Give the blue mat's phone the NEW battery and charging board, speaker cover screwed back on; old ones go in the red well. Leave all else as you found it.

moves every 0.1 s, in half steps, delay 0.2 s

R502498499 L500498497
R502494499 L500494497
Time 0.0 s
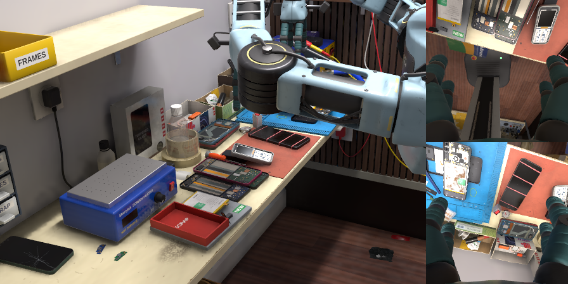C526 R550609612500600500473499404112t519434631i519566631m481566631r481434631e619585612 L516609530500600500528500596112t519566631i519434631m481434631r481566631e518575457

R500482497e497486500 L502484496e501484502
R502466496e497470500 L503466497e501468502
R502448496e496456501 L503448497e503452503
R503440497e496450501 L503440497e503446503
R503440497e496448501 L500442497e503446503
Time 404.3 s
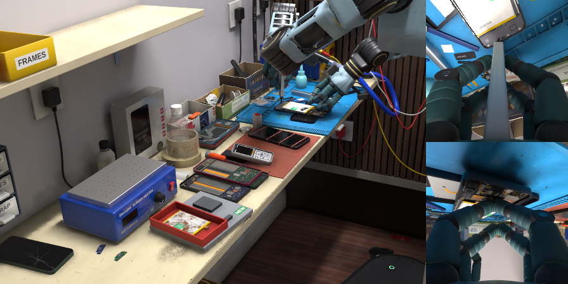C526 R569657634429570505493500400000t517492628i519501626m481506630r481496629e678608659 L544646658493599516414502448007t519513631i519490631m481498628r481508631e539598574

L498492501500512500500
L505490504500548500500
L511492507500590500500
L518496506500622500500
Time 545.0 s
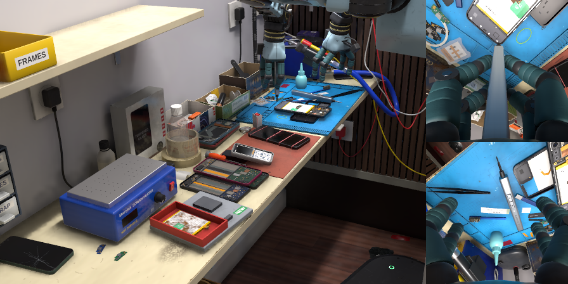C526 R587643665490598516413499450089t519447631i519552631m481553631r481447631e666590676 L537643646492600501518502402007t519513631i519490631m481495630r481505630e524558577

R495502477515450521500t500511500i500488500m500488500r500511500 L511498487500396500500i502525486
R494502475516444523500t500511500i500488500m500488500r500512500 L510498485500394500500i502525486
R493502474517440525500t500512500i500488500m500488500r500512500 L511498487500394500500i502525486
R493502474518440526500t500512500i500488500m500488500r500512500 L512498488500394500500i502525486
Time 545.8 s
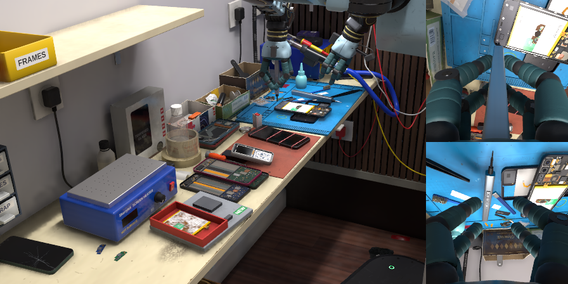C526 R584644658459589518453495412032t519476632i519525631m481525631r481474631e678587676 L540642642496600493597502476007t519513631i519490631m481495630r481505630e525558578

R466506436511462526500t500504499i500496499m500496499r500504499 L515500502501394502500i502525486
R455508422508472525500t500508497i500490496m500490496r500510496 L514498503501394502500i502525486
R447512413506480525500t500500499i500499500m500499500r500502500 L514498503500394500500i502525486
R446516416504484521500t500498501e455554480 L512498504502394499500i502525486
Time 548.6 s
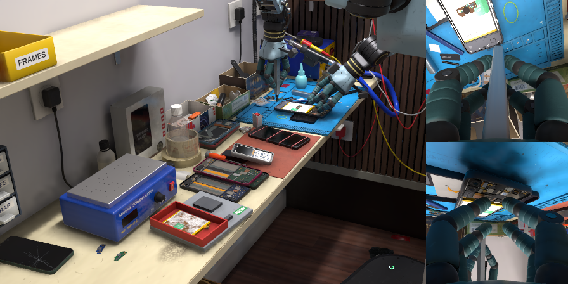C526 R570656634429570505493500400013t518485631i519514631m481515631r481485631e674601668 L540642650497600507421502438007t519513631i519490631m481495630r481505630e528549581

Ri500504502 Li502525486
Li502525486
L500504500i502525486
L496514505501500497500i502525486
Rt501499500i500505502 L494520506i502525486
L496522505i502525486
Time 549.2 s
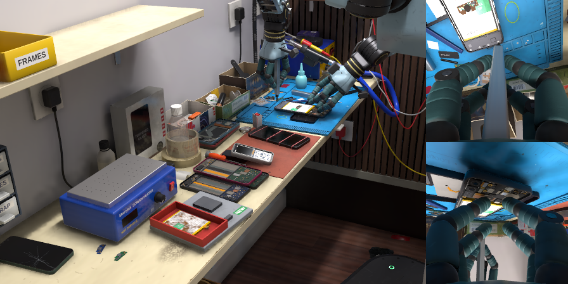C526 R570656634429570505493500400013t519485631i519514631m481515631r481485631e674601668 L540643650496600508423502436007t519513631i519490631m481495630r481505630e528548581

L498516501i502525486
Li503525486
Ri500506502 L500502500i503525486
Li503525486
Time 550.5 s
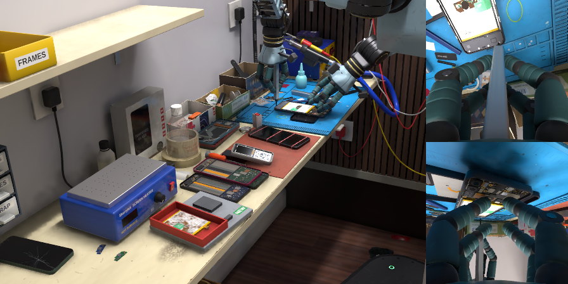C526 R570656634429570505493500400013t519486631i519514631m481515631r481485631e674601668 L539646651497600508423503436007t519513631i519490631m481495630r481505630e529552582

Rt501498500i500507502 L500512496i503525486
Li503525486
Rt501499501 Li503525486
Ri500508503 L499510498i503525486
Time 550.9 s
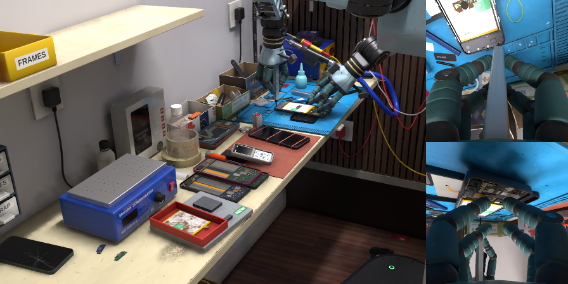C526 R570656634429570505493500400013t519485631i519514631m481515631r481485631e674601668 L539647651497600508423503436007t519513631i519490631m481495630r481505630e529553582

Li503525486
Li503525486
L501510497501512502500i503525486
Ri500508502 L506510499501534502500i503525486
Rt500498501 L510510501500568500500i503525486
L515510502500604500500i503525486
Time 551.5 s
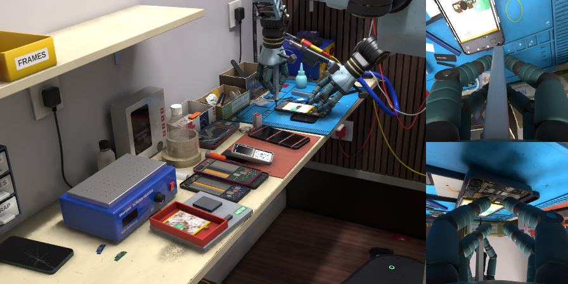C526 R570656634429570506493500400013t519486631i519514631m481515631r481485631e674601668 L539647651497600508421503439007t519513631i519490631m481495630r481505630e529553582

Ri500508502 L517510501500630500500i503525486
L521510499500642500500i503525486
L520510495500646500500i503525486
Rt501497501 L519510489502648499500i503525486
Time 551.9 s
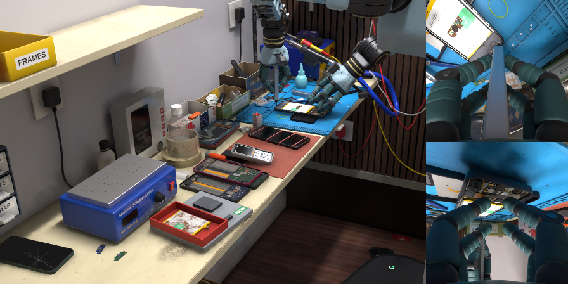C526 R570656634429570506492500400013t518486631i519515631m481515631r481485631e674601668 L542647652502600508400503492007t519513631i519490631m481495630r481505630e528555581

Ri500509503 L517510485502650499500i503525486
L515510482500650500500i503525486
L511510479500650500500i503525486
L505510478500648500500i503525486
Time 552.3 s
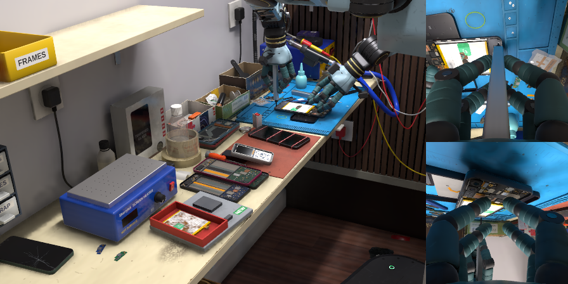C526 R570656634429570506492500400013t518485631i519515631m481515631r481485631e674601668 L546647650508600504428503569007t519513631i519490631m481495630r481505630e527559581

Rt501497500 L499510475502648499500i503525486
L494510475502648499500i503525486
L490510476500650500500i503525486e500502500
L486510478500650500500i503525486
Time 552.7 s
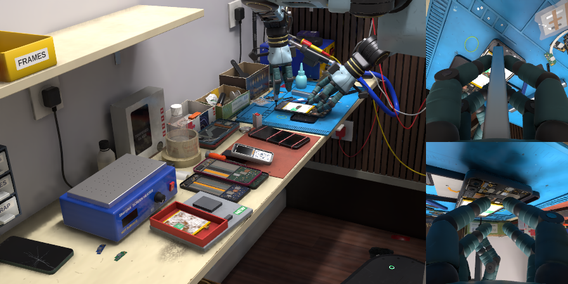C526 R570656634429570506493500400013t519485631i519514631m481515631r481485631e674601668 L547647646507600497503503600007t519513631i519490631m481495630r481505630e527562581

L484510482500650500500i503525486
Ri500510503 L481510484500648500500i503525486
L479510489498648501500i503525486
L478510495498648501500i503525486
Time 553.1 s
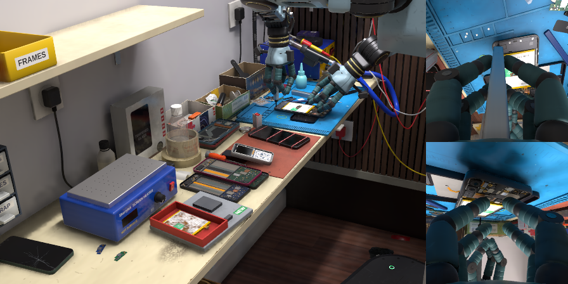C526 R570656634429570505493500400014t519484631i519514631m481515631r481485631e674601668 L544647643502600493577503563007t518513631i519490631m481495630r481505630e527561580

Rt500498501 L477510497498648501500i503525486
Ri500511503 L478510502498648501500i503525486
L478510506498648501500i503525486
Rt500499501 L478510511498650501500i503525486e497496495
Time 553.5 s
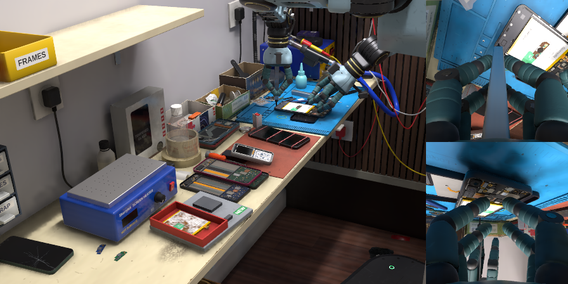C526 R570656634429570505493500400014t519484631i519514631m481515631r481485631e674601668 L541647642496600493599503485007t518513631i519490631m481495630r481505630e526561579

L482510516498650501500i503525486
Ri500511503 L485510518498650501500i503525486
Ri500511503 L490510518500636500500t500484493i502525486
Rt501499501 L493510516500612500500i502525486
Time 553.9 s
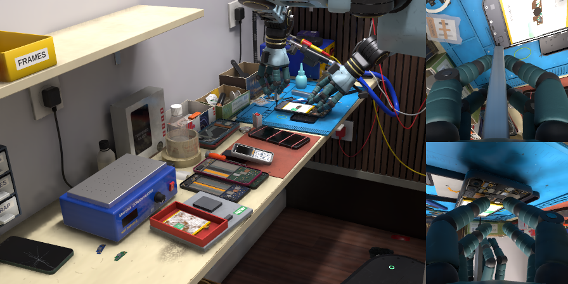C526 R570656634429570506492500400014t518485631i519515631m481515631r481485631e674601668 L538647645492600499554503416007t518513631i519490631m481495630r481505630e525561578

L497506511501580502500i502525486
Ri500511503 L499500505i502525486
L500494500501506502500i502525486
L499490494501470502500i502525486
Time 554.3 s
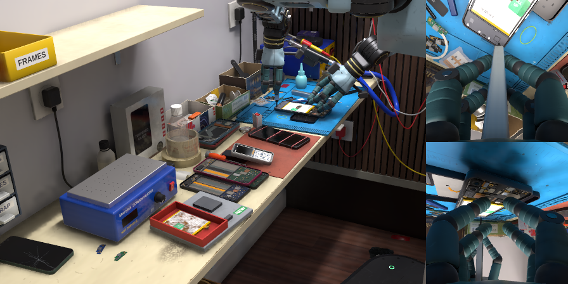C526 R570656634429570506492500400014t518485631i519515631m481515631r481485631e674601668 L537647647493600503496503400007t518513631i519490631m481495630r481505630e525561578

L499490487500430500500i502525486
L500492481500394500500i502525486
L506496480500366500500i502525486e506492506
L511498479500354500500i502525486
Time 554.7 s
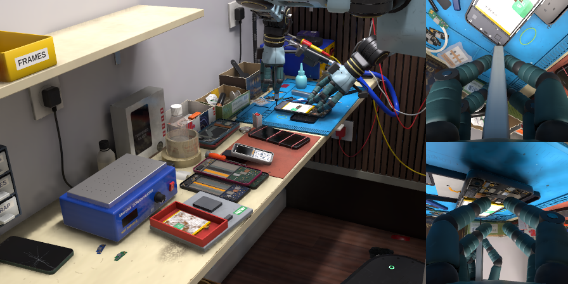C526 R570656634429570506493500400014t518486631i519516631m481515631r481485631e674601668 L537646646492600502515503401007t518513631i519490631m481495630r481505630e524560577

L516500483500348500500i502525486
Ri500510503 L519502486500348500500i502525486
L523500491500346500500i502525486
Rt501497500 L523500495500346500500i502525486
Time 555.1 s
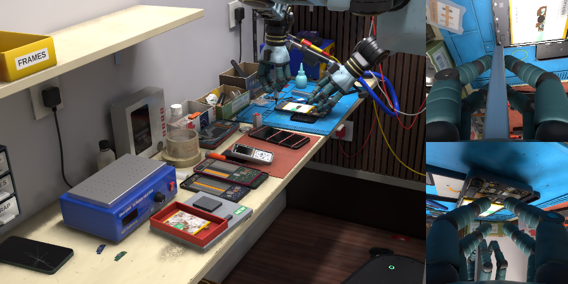C526 R570656634429570506493500400014t518485631i519515631m481515631r481485631e674600668 L539646643493600495583503444007t518513631i519490631m481495630r481505630e525559578

L521500499500348500500i502525486e506498506
L521500504500348500500i502525486
Ri500510503 L518498510500348500500i502525486
L516498514500346500500i502525486
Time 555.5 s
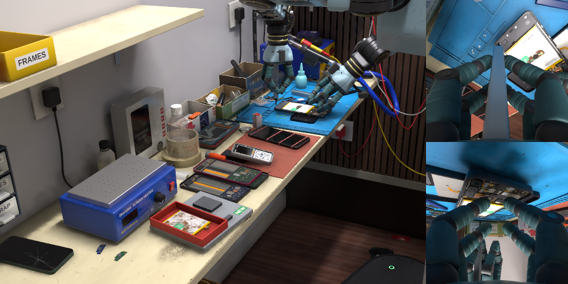C526 R570656634429570505493500400014t519485631i519515631m481515631r481485631e674600668 L542646642499600492596503528007t518513631i519490631m481495630r481505630e526560579

L513500518500346500500i502525486
L508500521500346500500i502525486
Rt500499501 L504500521502348499500i502525486
L499500522502348499500i502525486
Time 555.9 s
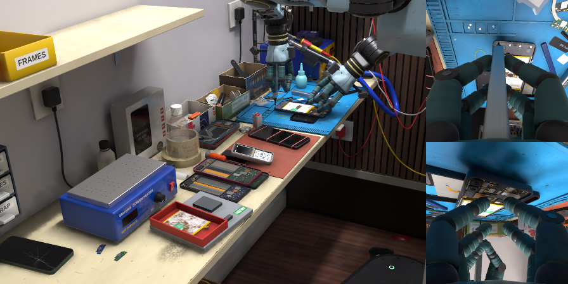C526 R570656634429570505493500400014t519484631i519515631m481515631r481485631e674601668 L546646644506600494539503592007t518513631i519490631m481495630r481505630e527560580

L494500520500348500500i502525486e501486502
L490500518500346500500i502525486
L486500516500346500500i502525486
Rt501499501 L483500510500346500500i502525486
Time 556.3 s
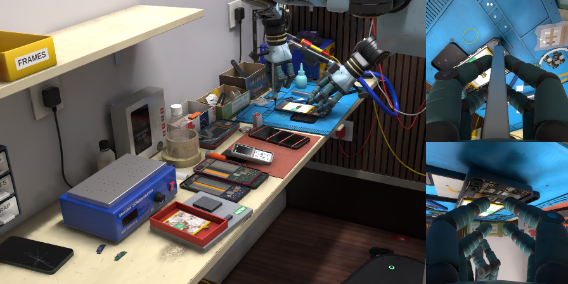C526 R570656634429570505493500400014t518485631i519515631m481515631r481485631e674601668 L546646648508600501454503589007t518513631i519490631m481495630r481505630e527560580

L479500508500348500500i502525486
L478500502500348500500i502525486
L478498499500348500500i502525486
L480498494502346499500i502525486
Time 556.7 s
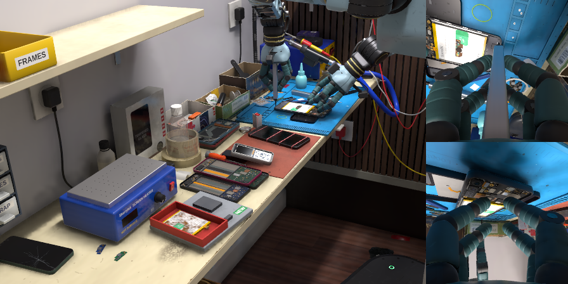C526 R570656634429570506493500400014t519485631i519515631m481515631r481485631e674601668 L543646651504600507402503522007t518513631i519490631m481495630r481505630e527556580

L483500492500372500500i502525486
Ri500509503 L490506492500420500500i502525486
L495510496i502525486
L499514498500488500500i502525486
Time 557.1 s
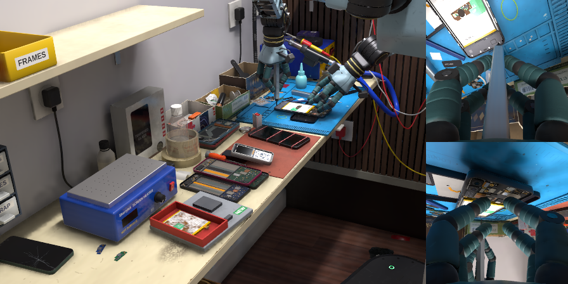C526 R570656634429570506493500400014t519485631i519515631m481515631r481485631e674601668 L540646651498600508417503444007t518513631i519490631m481495630r481505630e528552581

Rt501498500 L499514498i502525486
Li502525486
Li502525486
Li502525486
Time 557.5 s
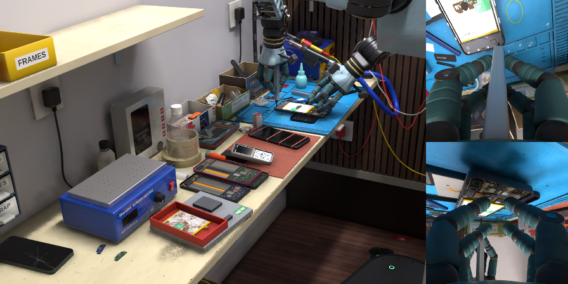C526 R570656634429570506493500400014t519485631i519515631m481515631r481485631e674601668 L539647651497600508423503436007t518513631i519490631m481495630r481505630e529552582

Li502525486
Rt501500500 Li502525486
L502508499501504502500i502525486
L503508501501524502500i502525486
L504508502501552502500i502525486
L509510504500588500500i502525486
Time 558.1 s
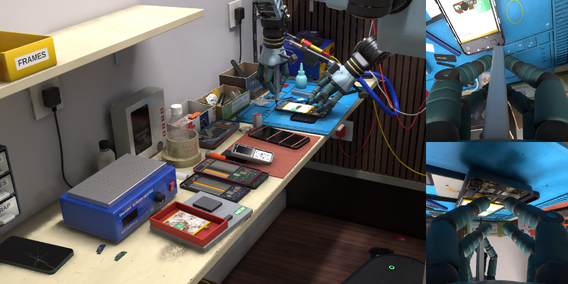C526 R570656634429570505493500400014t519484631i519515631m481515631r481485631e674601668 L539647651497600508422503437007t518513631i519490631m481495630r481505630e529552582

Ri500509502 L515510502500618500500i502525486
Rt500500501 L519510500500638500500i502525486
L520508497500646500500i502525486
L519508493500650500500i502525486e499522498
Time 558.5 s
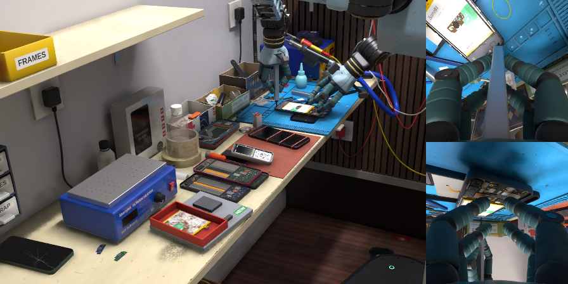C526 R570656634429570505493500400014t519485631i519515631m481515631r481485631e674601668 L542647651501600508402503482007t519513631i519490631m481495630r481505630e528555581

L517508490502650499500i502525486
Rt500499500 L515508486502650499500i502525486
L512510481502650499500i502525486
L507510477502650499500i502526486
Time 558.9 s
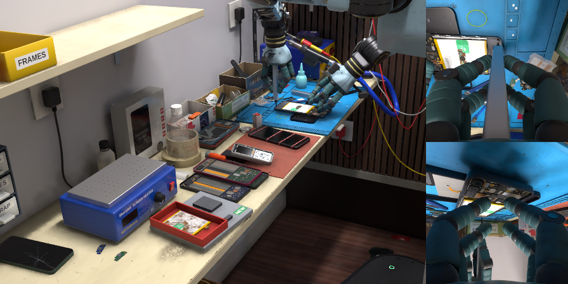C526 R570656634429570506492500400014t518485631i519516631m481515631r481485631e674601668 L545647650507600504421503561007t518512631i519489631m481495630r481505630e527558581

L502510476502650499500i502526486
Rt501499500i500508503 L500510477500650500500i502526486
L495510477500648500500i502526486
L492510479500648500500i502526486
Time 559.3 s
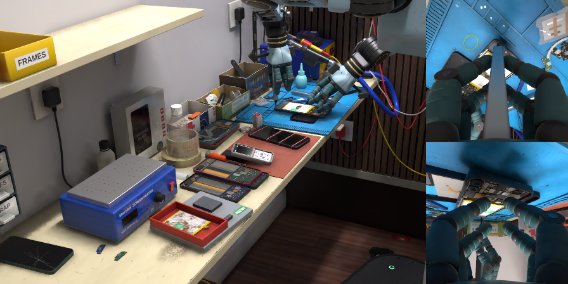C526 R570656634429570506492500400014t518485631i519515631m481515631r481485631e674601668 L546647646508600498493503600007t518512631i519489631m481495630r481505630e527561580

L486510481500650500500i502526486
L481508484499650498500i502526486e499502498
L477508486499650498500i502526486e498496497
L475508490499650498500i502526486
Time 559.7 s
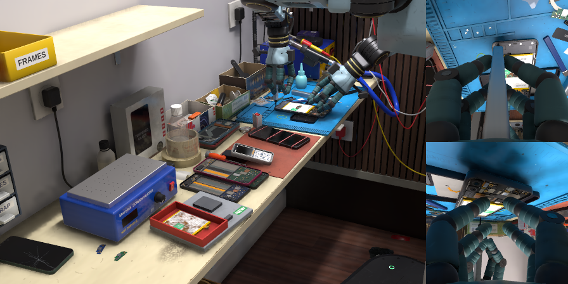C526 R570656634429570505493500400014t519484631i519515631m481515631r481485631e674601668 L545647643503600493570503571007t518512631i519489631m481495630r481505630e527562580

Rt501500501 L475510494500650500500i502525486
L476510498498650501500i502525486
L477510505498648501500i502525486
L477510509498648501500i502525486
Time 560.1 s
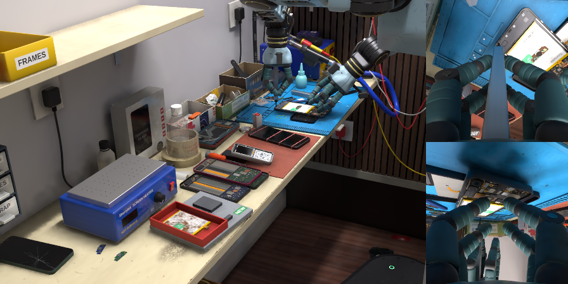C526 R570656634429570505493500400014t519485631i519515631m481515631r481485631e674600668 L541647642497600493600503495007t518513631i519490631m481495630r481505630e526561580

L479510512498648501500i501525486
L484510517498650501500i501525486
L488510519499646503500i501525486
Ri500507503 L492510517501626502500i501525486
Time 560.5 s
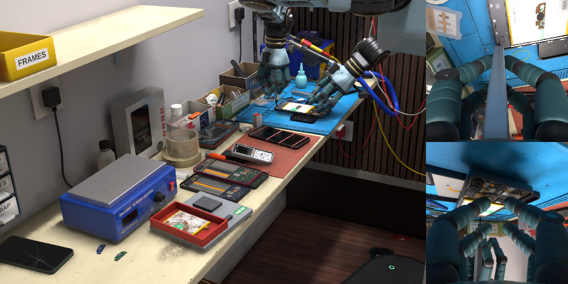C526 R570656634429570506493500400014t519485631i519516631m481515631r481485631e674600668 L538647644492600497563503422007t518513631i519490631m481495630r481505630e525561579

L496508512501600502500i501525486
Rt500499500 L497502507501562502500i501525486
L498496504499528503500i501525486
L499492498499488503500i501525486
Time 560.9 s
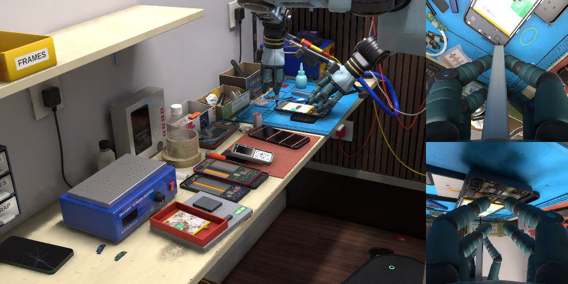C526 R570656634429570506493500400014t519485632i519515632m481515631r481485631e674600668 L537647647492600503499503400007t519513631i519490631m481495630r481505630e525561578

Ri500508502 L500490493499452503500i501525486e504488507
Rt501500500 L502490487500410500500i501525486e504488507
L504494484500378500500i501525486e506488506
L509498480502358499500i501525486
